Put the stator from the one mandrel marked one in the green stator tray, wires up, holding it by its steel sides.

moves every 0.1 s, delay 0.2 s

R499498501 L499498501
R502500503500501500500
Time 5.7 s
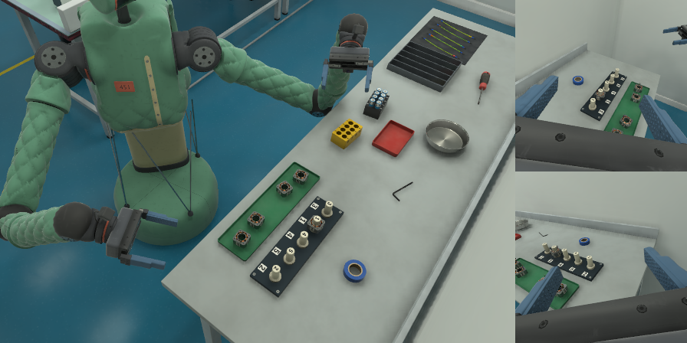C552 R456716367597522488490487401110e317782423 L568694480481529406404513524110e572792579

R508503508501502501500
R517506515502503503500
R526510521503505504500
R532513525503507504500
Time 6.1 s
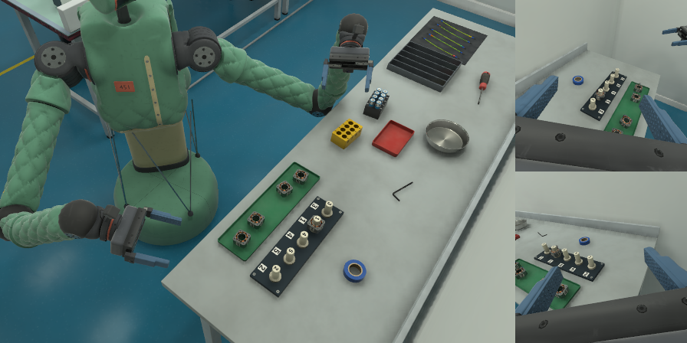C552 R459717369596523486488488401110e318782423 L568694480481529406404513524110e572792579

R536514528503508505500
R537514529504508506500 L498498501
R537515530504507506500e537504500
R537515529504507505500
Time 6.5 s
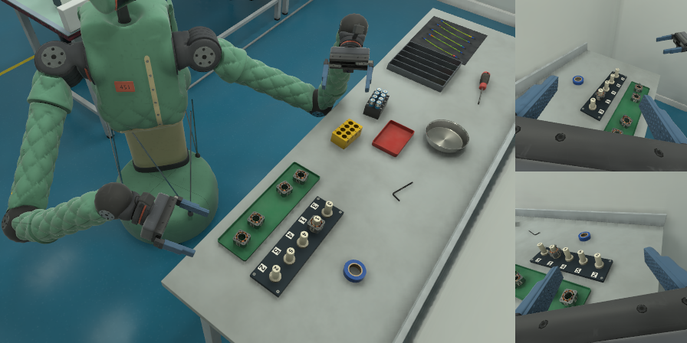C552 R474724380592531477479492403110e325782422 L568694480481529406404513524110e572792579

R538516529504508505487
R536515528503508506500
R537516529504508506475
R538517530504508506500 L498498501
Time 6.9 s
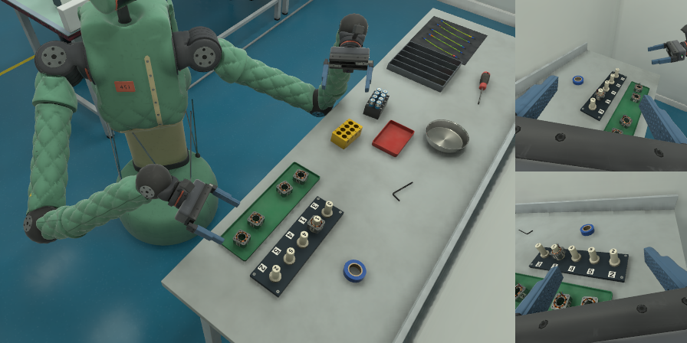C552 R491731391586540469468496405110e341783422 L568694480481529406404513524110e572792579

R538517529504508506488
R537516527504508505500
R537516527504507505487
R538517527504507506500
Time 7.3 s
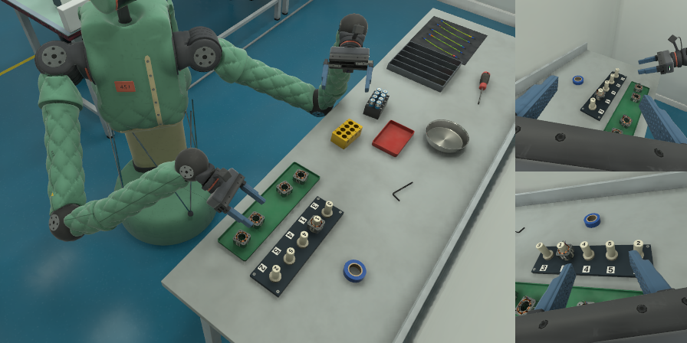C552 R508739404578550462457499410073e359783424 L568694480481529406404513524110e573792579

R538518526503508506500
R538519525503508505500
R536518523504507505500e535477503
R533517518504506505500e525459492
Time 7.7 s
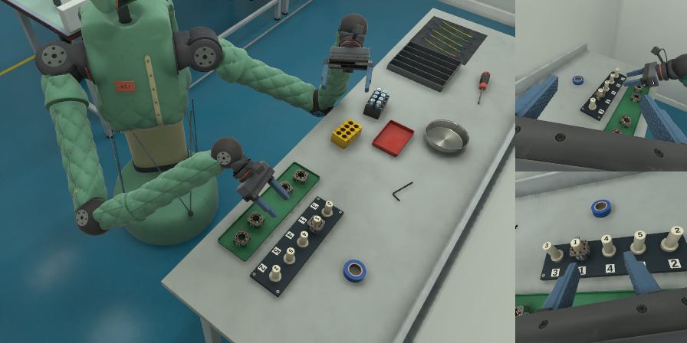C552 R526748415569558457447499415060e378781429 L568694480481529406404513524110e573792579

R526514511502506504500e518455490
R518512506502504503500e514467494
R511508502502502502500e510478497
R505504499e506491500
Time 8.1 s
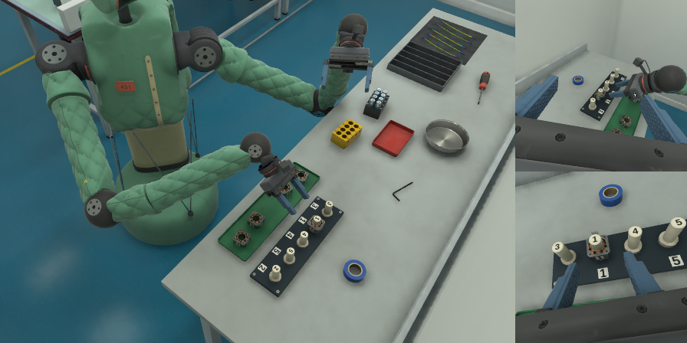C552 R539756421561564453439499420060e389768427 L568694480481529406404513524110e573792579

Re505496501
R499499501500500500500
hold
hold
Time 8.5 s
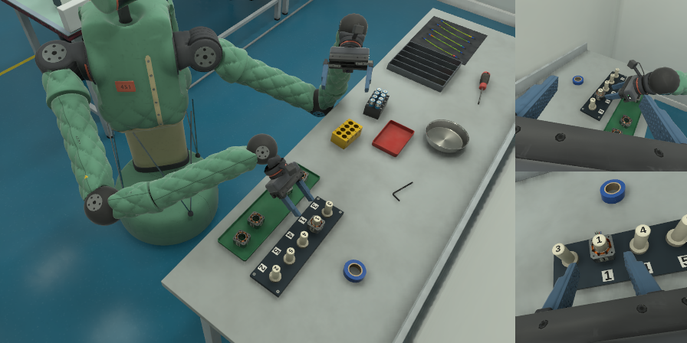C552 R542758421559566454438500421060e391761426 L568694480481529406404513524110e573792579

hold
hold
R498497501
hold
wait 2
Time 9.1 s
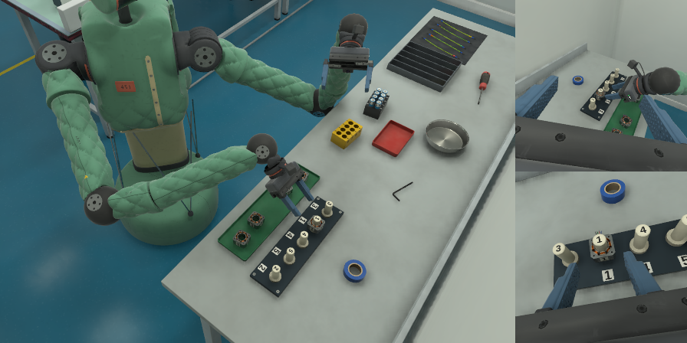C552 R542757421559566454438500421060e391761426 L568694480481529406404513524110e573792579

R503504497
R509510492500501500500
R514514489e510499505
R516516488e510487501
R513515488e509489501
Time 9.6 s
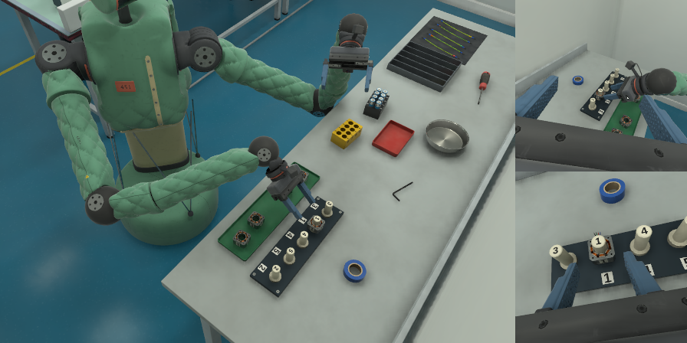C552 R544760419559566453438500422060e393762426 L568694480481529406404513524110e573792579

R511512490500500499500e510497504
R508509494
R505505496
R502501499
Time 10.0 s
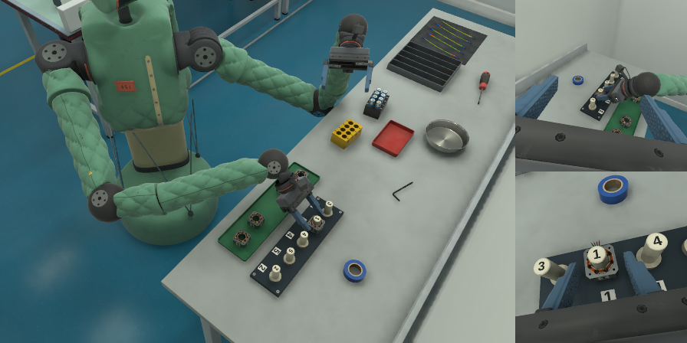C552 R550767414559566453438500422060e395758427 L568694480481529406404513524110e573792579

hold
hold
hold
R499498500500500500460
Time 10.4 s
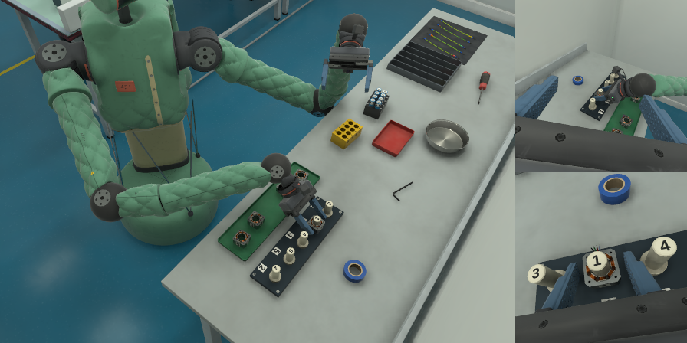C552 R552769412559566453438500422060e396759427 L568694480481529406404513524110e573792579

R499499500500500500460
R499498501500500500460
R499498501500500500460
R499498501500500500490
R499498501499500499490
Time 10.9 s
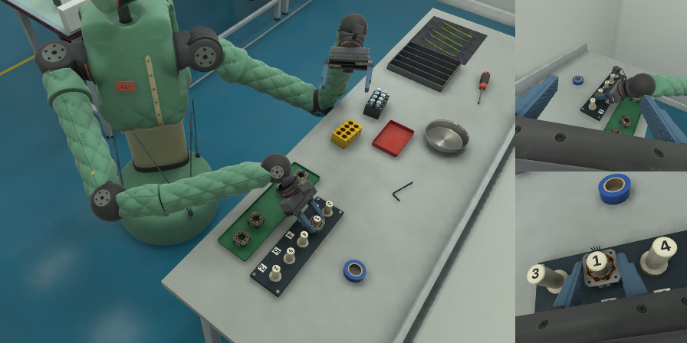C552 R552769412559566453438500422042e396759427 L568694480481529406404513524110e573792579

R499493501499500499490
R499486501500500500500
R499478501
R498474501
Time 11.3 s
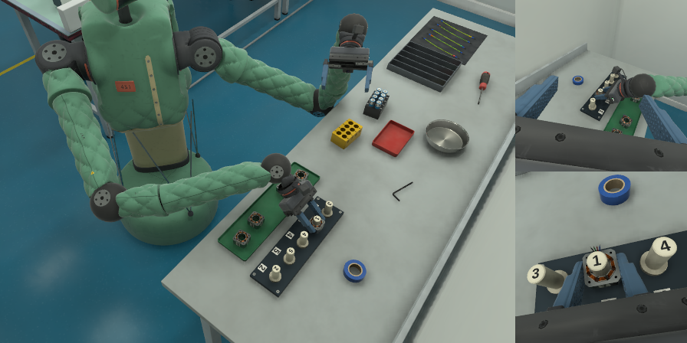C552 R552769412559565453438500422042e396759427 L568694479481529406404513524110e573792579

R498471501
R498470501
R488472507
R473476516
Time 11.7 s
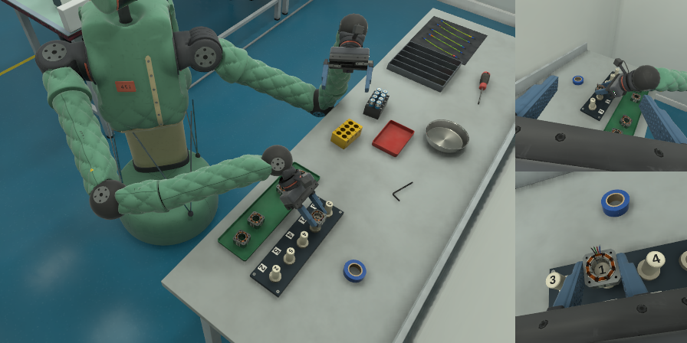C552 R552759412559565453438500422042e397753426 L568694480481529406404513524110e573792579

R461484523
R456492528
R453499530500501500500
R454505528
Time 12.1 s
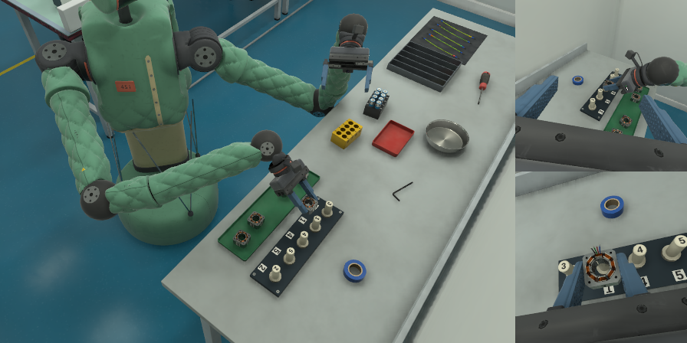C552 R542750418559565453438500422042e391751423 L568694480481529406404513524110e573792579

R461512524
R473520517
R484522511
R492517505
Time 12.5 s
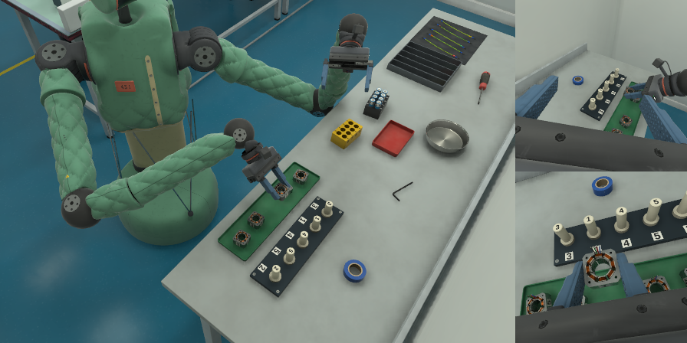C552 R524752430559565452437500422042e378756419 L568694480481529406404513524110e573792579

R497510502 L499498501
hold
hold
hold
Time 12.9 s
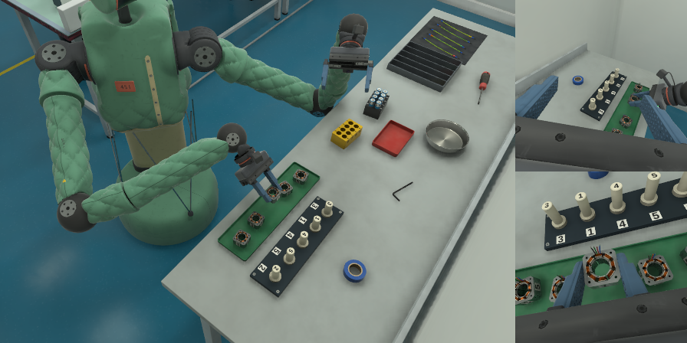C552 R520760432559565452437500422042e374761419 L568694479481529406404513524110e573792579

hold
hold
R500498501
hold
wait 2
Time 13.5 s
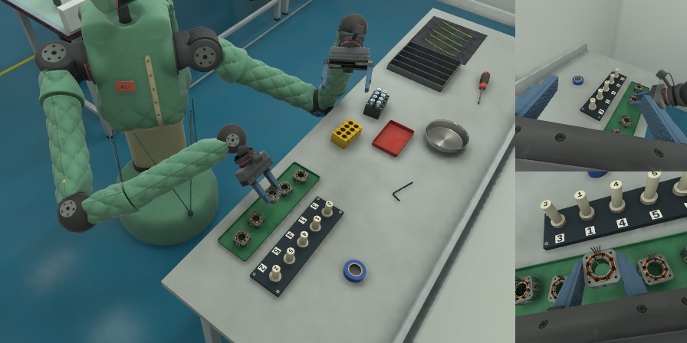C552 R520760432559565452437500422042e374761419 L568694480481529406404513524110e573792579

R499504501
R499512500500500500500
R499518500
R499521500
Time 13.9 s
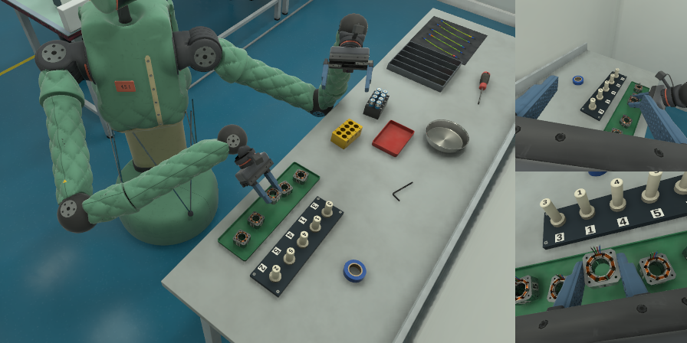C552 R520762433559565452437500422042e374762420 L568694480481529406404513524110e573792579

R499519500
R499513501
R499507501
R499505501
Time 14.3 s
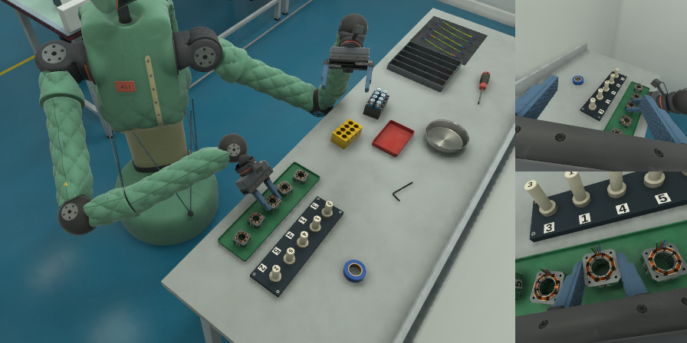C552 R520771432559565452437500422042e372767421 L568694480481529406404513524110e573792579

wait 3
R499499501
R499500500
hold
hold
R499498501
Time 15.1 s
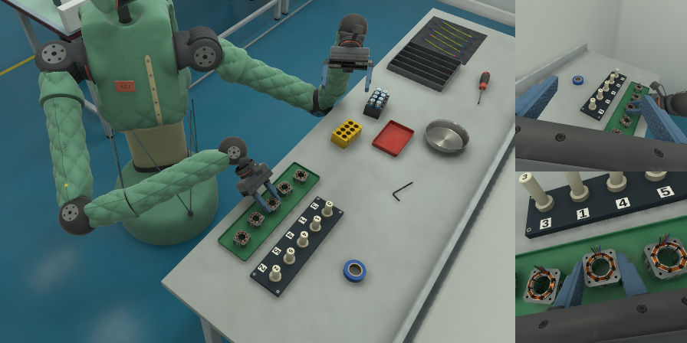C552 R520773432559565452437500422042e372769421 L568694480481529406404513524110e573792579

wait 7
R499498501500500500513
hold
hold
hold
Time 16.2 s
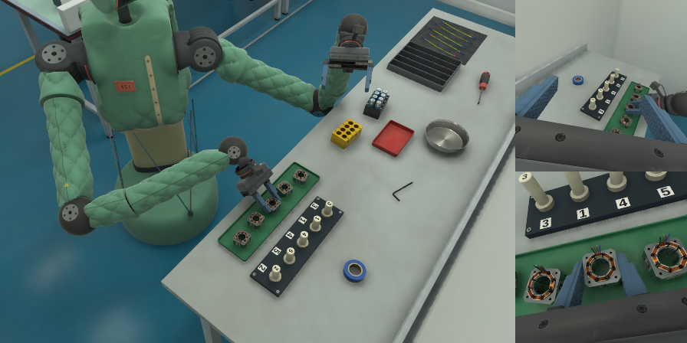C552 R520773432559566452437500422042e372769421 L568694480481529406404513524110e573792579

R498497501
R494492504
R490485507
R486473511
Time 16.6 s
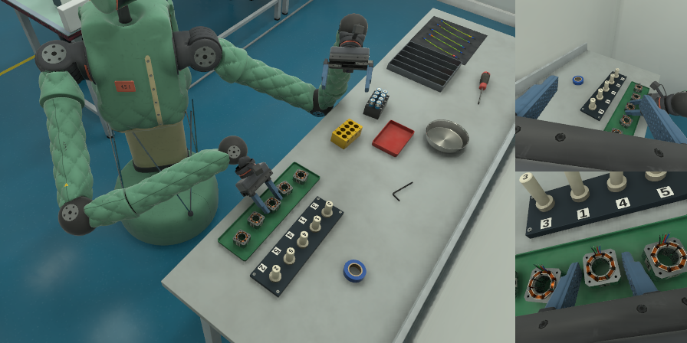C552 R520773433559566452437500422055e372769421 L568694480481529406404513524110e573792579

R484463513499500498500
R485455513497500497500
R487454510497500497500
R491459507498500497500
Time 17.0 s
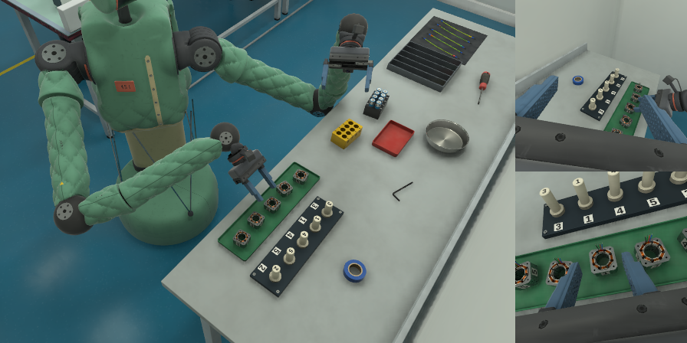C552 R514760437560564452437500422055e370765419 L568694480481529406404513524110e573792579

R494467504498500497500
R496476503
R497485503499500499500
R498491502
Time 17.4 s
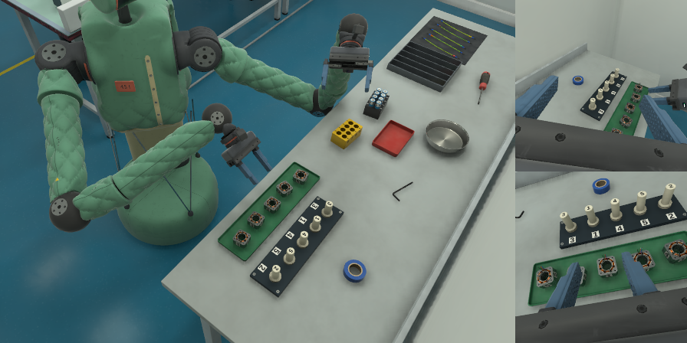C552 R511744440563560450437500422055e371757417 L568694480481529406404513524110e573792579

hold
hold
hold
hold
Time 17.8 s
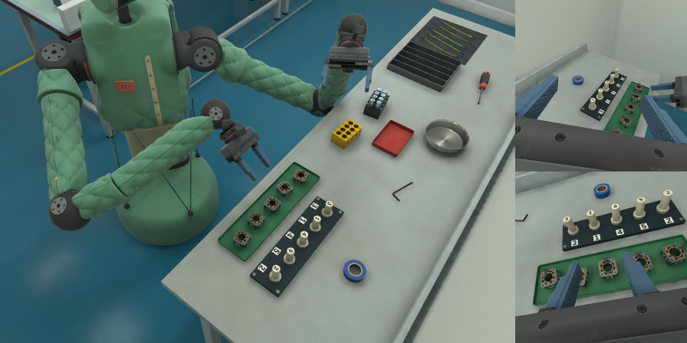C552 R510741440563559449437500422055e371755417 L568694480481529406404513524110e573792579

hold
hold
hold
hold
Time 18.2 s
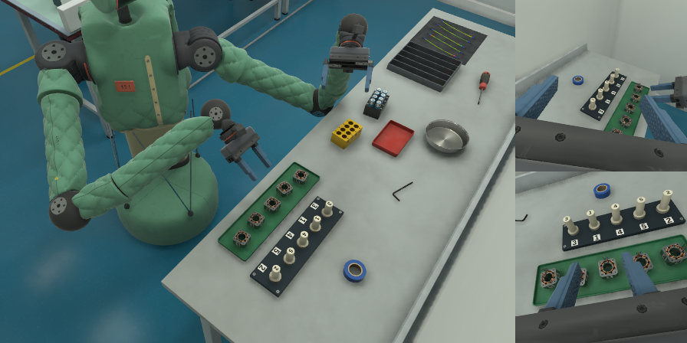C552 R510742440563559449437500422055e371755417 L568694480481529406404513524110e573792579

hold
hold
hold
hold
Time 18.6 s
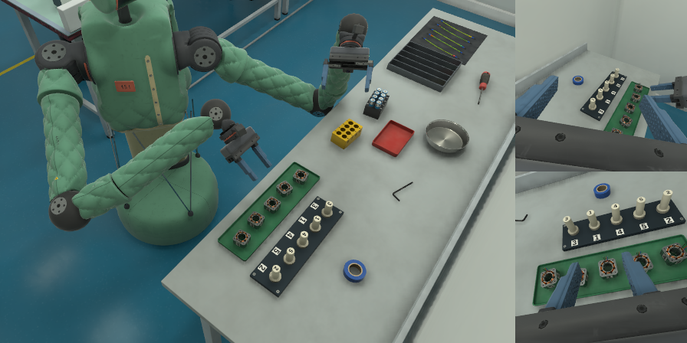C552 R510742440563559449437500422055e371755417 L568694480481529406404513524110e573792579

done
